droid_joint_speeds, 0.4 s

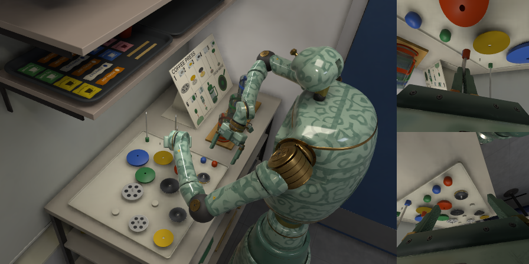R joints 87 32 -110 128 67 -59 53, 339 -8 111, 17 47 -87, -95 32 -1, 110. L joints 47 25 -52 93 73 -66 7, 541 27 105, 38 -60 -70, 85 52 1, 5. Torso joints 392. Base. Camera 5 1010 1165, 30 -68 -66, -89 -46 6

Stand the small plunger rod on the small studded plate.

[0.00, 0.00, 0.00, 0.00, 0.00, 0.00, 0.00, 0.00, -0.47, 0.47, 0.00, 0.96, -0.38, -0.07, 0.56, 1.00, 0.000, 0.000, 0.000, 0.000]
